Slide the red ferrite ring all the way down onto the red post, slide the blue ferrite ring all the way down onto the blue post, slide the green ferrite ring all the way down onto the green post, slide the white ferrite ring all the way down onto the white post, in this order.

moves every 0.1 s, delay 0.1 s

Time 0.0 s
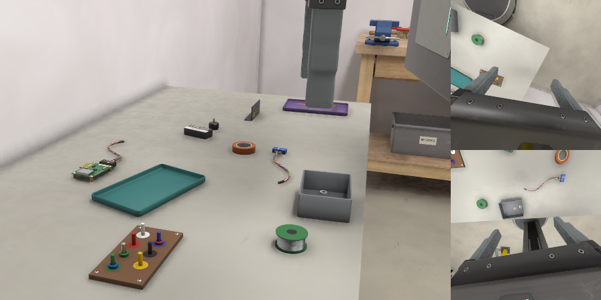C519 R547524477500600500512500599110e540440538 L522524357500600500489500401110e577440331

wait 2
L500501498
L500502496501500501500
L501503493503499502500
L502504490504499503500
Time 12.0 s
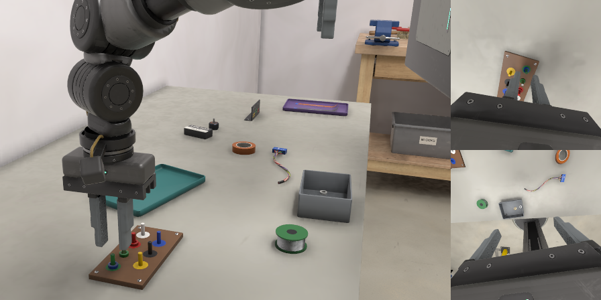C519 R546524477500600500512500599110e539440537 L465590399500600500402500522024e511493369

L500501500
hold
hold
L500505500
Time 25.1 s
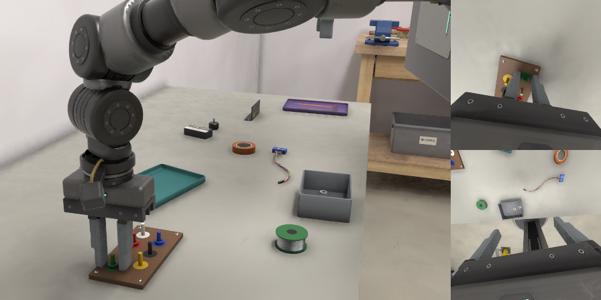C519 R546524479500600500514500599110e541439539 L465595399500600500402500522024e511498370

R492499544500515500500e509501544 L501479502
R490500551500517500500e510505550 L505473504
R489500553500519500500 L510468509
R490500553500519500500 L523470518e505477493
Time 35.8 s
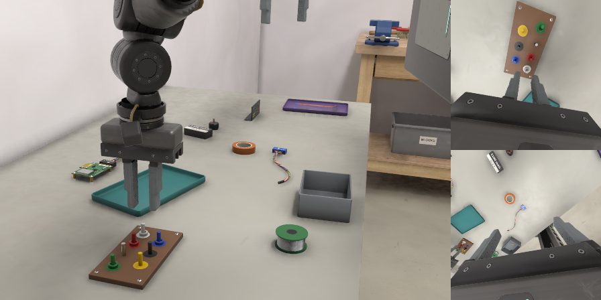C519 R535524537500600500575500566110e567440589 L473583421499600500402500522026e509487380

L522470506500500500540
L519480505500500499540
L511491503500500499540
L503497502500500499537
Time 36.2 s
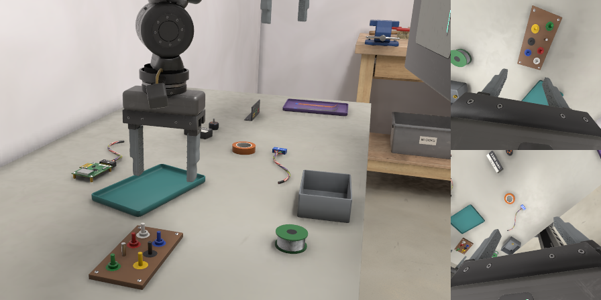C519 R535524537500600500575500566110e567440589 L481572423499600500402499522080e511479376

L500500500
hold
hold
hold
hold
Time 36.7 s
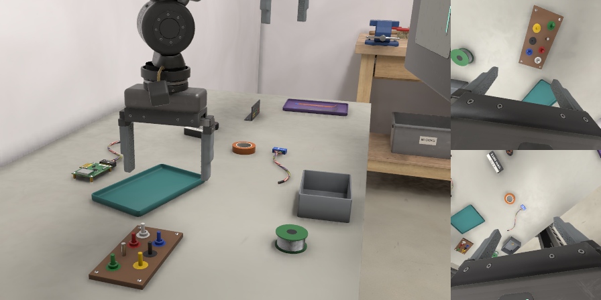C519 R535524537500600500575500566110e567440589 L481572423500600500402500522110e511478376

hold
hold
hold
hold
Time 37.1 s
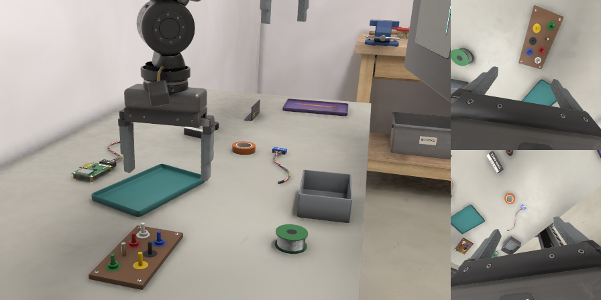C519 R535524537500600500575500566110e567440589 L481572423500600500402500522110e511478376

hold
hold
hold
hold
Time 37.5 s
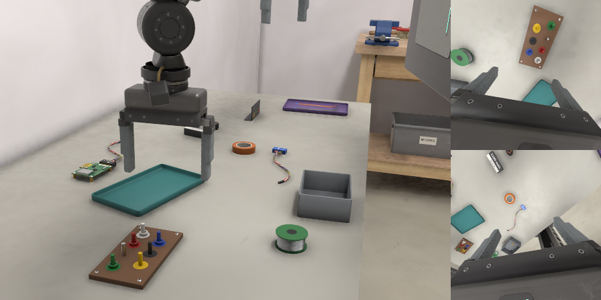C519 R535524537500600500575500566110e567440589 L481572423500600500402500522110e511478376

done
